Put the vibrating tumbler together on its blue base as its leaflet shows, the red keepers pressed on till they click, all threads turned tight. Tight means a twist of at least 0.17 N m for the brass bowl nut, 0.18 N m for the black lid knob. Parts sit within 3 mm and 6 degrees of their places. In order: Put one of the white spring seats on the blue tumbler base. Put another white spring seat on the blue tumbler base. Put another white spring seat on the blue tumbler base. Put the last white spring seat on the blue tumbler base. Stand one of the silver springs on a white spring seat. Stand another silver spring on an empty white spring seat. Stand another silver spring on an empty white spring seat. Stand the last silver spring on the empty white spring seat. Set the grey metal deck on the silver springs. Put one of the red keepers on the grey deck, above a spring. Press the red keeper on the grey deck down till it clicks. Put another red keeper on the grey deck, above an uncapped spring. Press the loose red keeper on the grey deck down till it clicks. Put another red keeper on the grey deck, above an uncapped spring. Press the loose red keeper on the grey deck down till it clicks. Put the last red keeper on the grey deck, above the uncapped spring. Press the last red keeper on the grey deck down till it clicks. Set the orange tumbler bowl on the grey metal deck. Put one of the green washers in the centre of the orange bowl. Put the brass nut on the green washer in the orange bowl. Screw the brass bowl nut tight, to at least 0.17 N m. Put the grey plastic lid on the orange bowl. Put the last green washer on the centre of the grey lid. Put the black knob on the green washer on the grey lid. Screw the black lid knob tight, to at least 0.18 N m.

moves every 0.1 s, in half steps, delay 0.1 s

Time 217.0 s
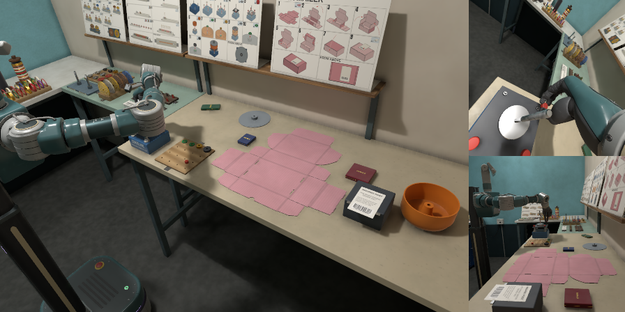C537 R385677577500600500427500568007t515535625i524555625m507559625r490543556l478542551e420631483

R498514498
R496512499
R496508499
R496508499
R498508500t502512496
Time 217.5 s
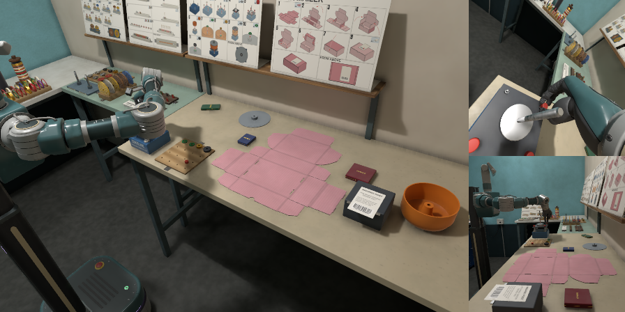C537 R385680577500600500427500568007t515535625i524555625m507559625r490543556l478542551e420633483

R498508500
R496508499
hold
hold
Rt501509498i499496499m500496499
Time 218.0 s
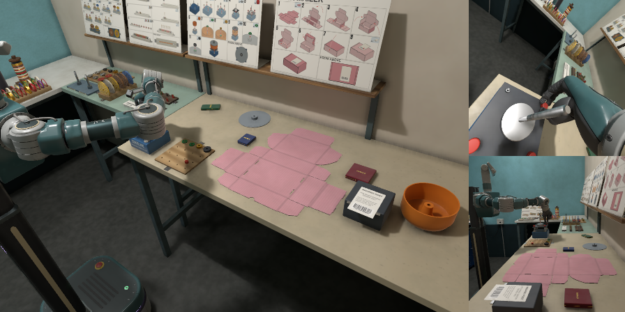C537 R385682577500600500427500568007t515535624i524555625m507559625r490543556l478542551e420634483

Rt500503499i500499499m500499499
Rt500499500i500501500m500501500
R498500500t500499500m500501500
R498492500t500499500i500502500m500502500
R498486500t500498500i500503500m500503500
R498488500t500498500i500503500m500503500
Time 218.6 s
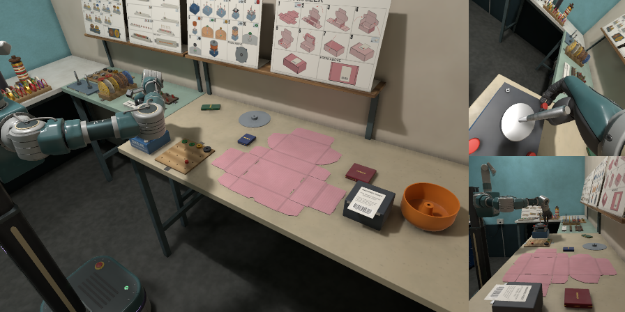C537 R385681577500600500427500568012t515532625i525557625m507561625r490543556l478542551e420633483

Ri500503500m500501500r500500501l500500501
Ri500504500r500498504l501498504
Ri499503500r500499504l500499503
R496498499t500504499i499497500m500498500r500498509l501498508
Rt500506500m500496501
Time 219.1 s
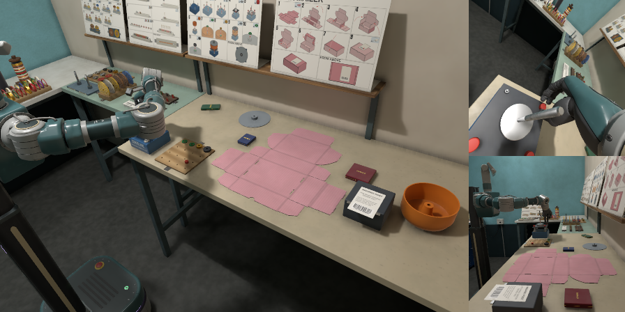C537 R385680577500600500427500568016t515531625i524562625m507562625r490541559l478540554e420633483

Ri500495500
Rt500504500i500495500m500495500
Rt500500499i500495500m500494500
R498504500t500499500i500495500m500494500
R498508500t500506498i499498499m499497498
